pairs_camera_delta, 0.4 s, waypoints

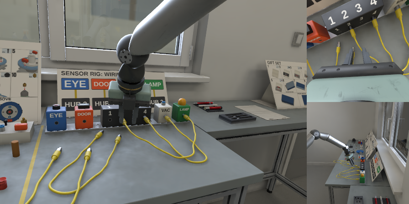R -77 51 615, -13 76 63, 99 8 11, 26. Camera 296, 9 -96 -27

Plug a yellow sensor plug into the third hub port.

position x=-25 y=+13 z=-36 rotation rx=-0.3 ry=+6.7 rz=+0.2
